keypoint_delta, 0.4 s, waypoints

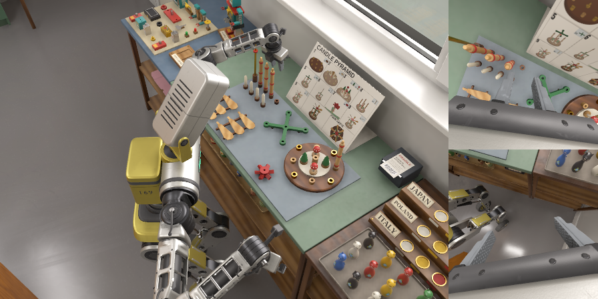R 70 1218 548, 16 94 30, 87 0 -49, 110. L 184 1273 1476, 19 97 18, 70 0 -71, 34. Base. Camera 1508, -3 78 62, 100 4 0

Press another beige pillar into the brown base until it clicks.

R500500500 L485516531498501507493500501 B500500500
